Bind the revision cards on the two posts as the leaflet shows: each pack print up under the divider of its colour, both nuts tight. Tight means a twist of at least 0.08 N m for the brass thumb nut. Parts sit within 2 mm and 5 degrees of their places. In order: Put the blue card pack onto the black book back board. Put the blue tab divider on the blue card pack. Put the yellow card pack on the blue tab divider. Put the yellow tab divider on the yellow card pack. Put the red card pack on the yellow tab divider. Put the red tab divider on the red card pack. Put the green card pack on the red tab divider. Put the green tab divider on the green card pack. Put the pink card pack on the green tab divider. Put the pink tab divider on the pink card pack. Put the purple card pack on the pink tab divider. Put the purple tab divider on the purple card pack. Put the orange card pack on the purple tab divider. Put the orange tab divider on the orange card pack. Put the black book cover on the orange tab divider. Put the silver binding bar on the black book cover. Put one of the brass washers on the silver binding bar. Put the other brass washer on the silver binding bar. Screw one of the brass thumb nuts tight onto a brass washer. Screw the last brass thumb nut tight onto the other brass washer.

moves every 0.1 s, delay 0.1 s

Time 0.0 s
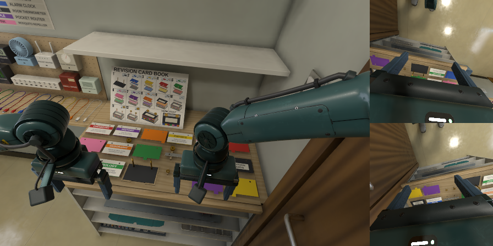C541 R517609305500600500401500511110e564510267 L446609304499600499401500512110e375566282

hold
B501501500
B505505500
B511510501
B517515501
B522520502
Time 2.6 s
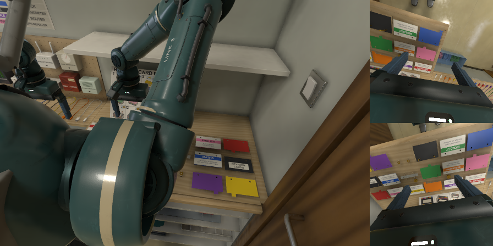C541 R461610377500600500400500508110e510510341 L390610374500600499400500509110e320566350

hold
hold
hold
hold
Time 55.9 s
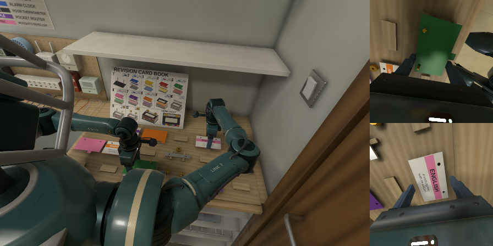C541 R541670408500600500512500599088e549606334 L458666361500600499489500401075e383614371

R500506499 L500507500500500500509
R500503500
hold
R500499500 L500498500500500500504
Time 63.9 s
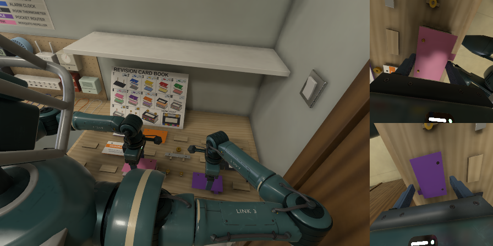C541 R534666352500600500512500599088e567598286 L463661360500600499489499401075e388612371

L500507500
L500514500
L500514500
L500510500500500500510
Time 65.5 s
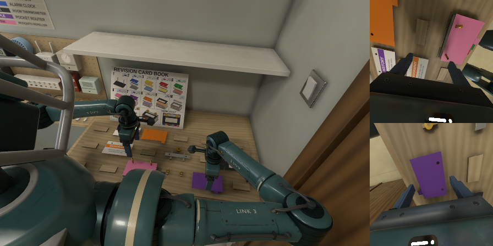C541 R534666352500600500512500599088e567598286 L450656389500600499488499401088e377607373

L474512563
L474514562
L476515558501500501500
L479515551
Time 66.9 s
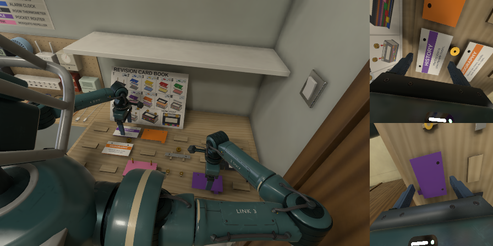C541 R534666352500600500512500599088e567598286 L435667422499600500488500401088e380608372

L500517500
L500513500500500500482
L500507500
L500502500
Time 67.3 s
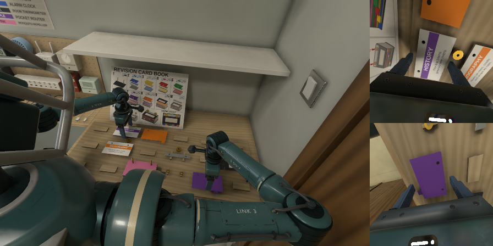C541 R534666352500600500512500599088e567598286 L435673422499600500488500401081e380611372

hold
L500498500
L500489499500500500493
L501479495
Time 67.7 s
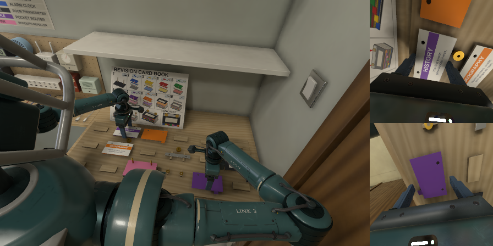C541 R534666352500600500512500599088e567598286 L435673422499600500488500401075e380610372

L506473481500500500504
L511473466
L515476453
L518480445
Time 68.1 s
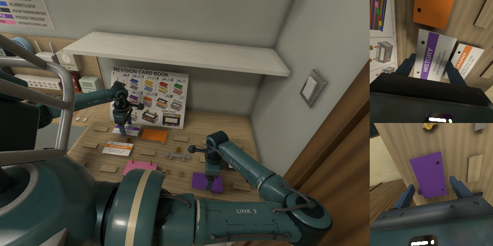C541 R534666352500600500512500599088e567598286 L439662412499600501488500401075e374606373

L519483442
L519484441
L519489440
L520495440
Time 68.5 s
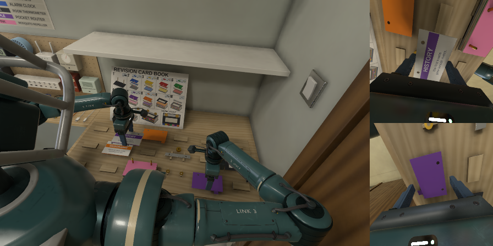C541 R534666352500600500512500599088e567598286 L447655388499600501488501401075e374605373

L519500443e516510498
L516503451e516509498
L511507468e512507498
L506509483
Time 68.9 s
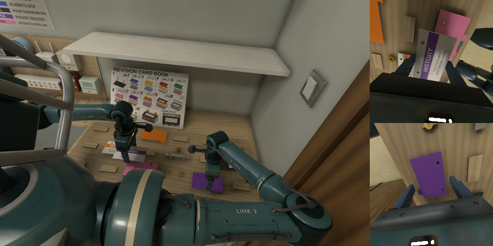C541 R534666352500600500512500599088e567598286 L455655365499600501488500401075e381608372

L502507494
hold
L500500500
hold
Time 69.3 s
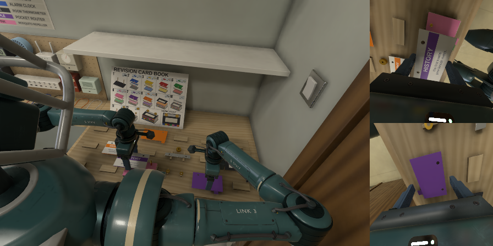C541 R534666352500600500512500599088e567598286 L456657364499600500488500401075e381609372

L501500500
L509501496
L517501492
L519501491500499500500
L516501493
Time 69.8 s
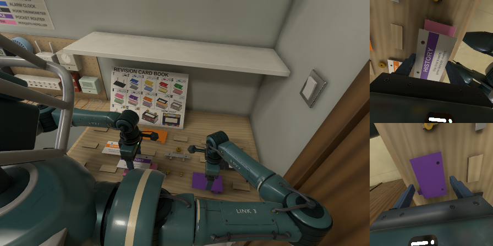C541 R534666352500600500512500599088e567598286 L462657361499600500489500401075e387609371

L509502496
L503504498
L500506500
L500507500
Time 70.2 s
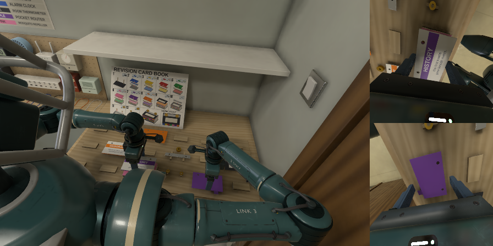C541 R534666352500600500512500599088e567598286 L464659360499600500489500401075e390610371

L500505500
hold
hold
hold
R500508499 L500507500
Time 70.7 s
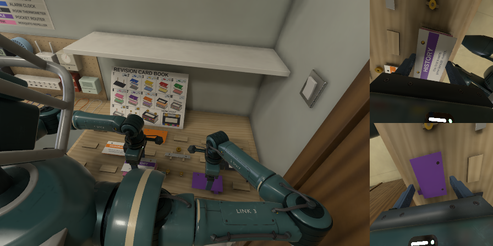C541 R534666352500600500512500599088e567598286 L464660360499600500489500401075e389611371

R500516499 L501514500
R499517499 L500516501
R500512500500500500483 L500513500499500500510
R500506500 L500506500499500500509
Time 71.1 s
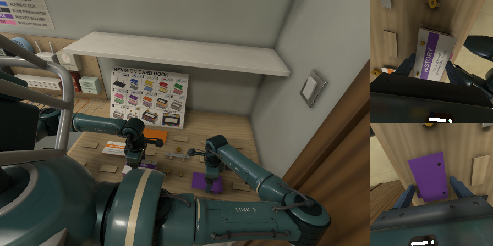C541 R534672352500600500512500599088e567599287 L464665360499600500489500401075e389613370

hold
hold
hold
hold
R500498500500500500494 L500498500500500500504
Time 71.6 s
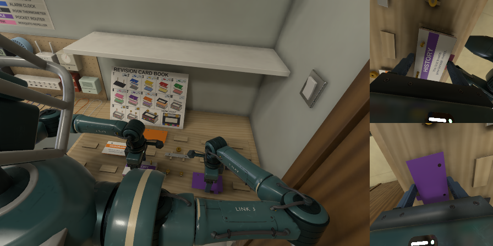C541 R534673352500600500512500599075e567599287 L464666360499600499489499401084e389614370

R498489500 L499489500
R494479501 L497479502
R481473503 L488473509
R465472507 L476475517
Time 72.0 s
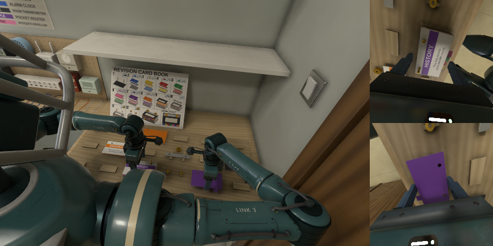C541 R531665352500600500512500599075e567598288 L462659362499600499489499401088e387610371

R450475510 L462485527
R442479512e494502549 L452496534500501500500
R438482511e489500556 L448504537
R438484511e483498560 L448508537
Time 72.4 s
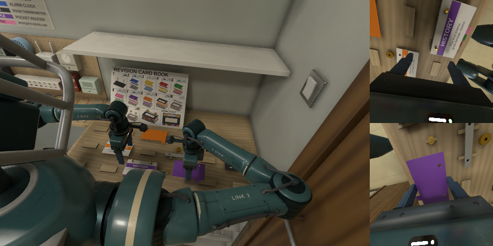C541 R508656356501600500512500599075e564599307 L443656374500600499488499401088e368608372

R437490511e476500562 L449512536
R438495512e468504562 L450514536501500500500
R441500511e465505556 L453515534
R449504509 L459516529
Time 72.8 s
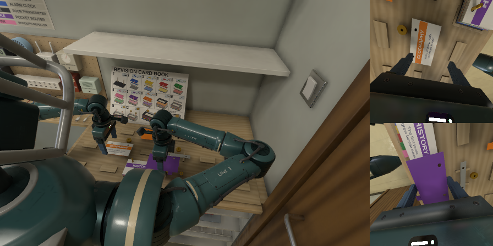C541 R481653361501600500512500599075e551600332 L422661389500600500488500401088e349609368

R467508506 L473514519
R484511503 L486512510
R496508501 L495507503
L499503501
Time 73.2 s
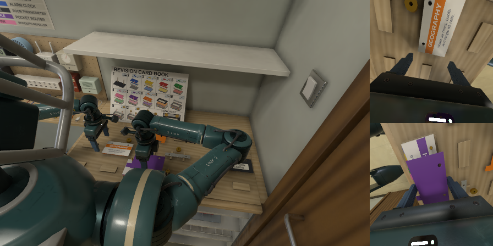C541 R472657362500600500512500599075e544602340 L414666394499600500488500401088e344610365

R500500500
hold
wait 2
R490501499
R481501497500500499500
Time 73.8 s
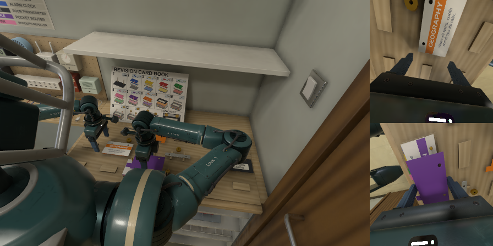C541 R472657362500600500512500599075e543603341 L414667394499600500488500401088e344611365

R479501496
R483501497
R491502498
R496503499
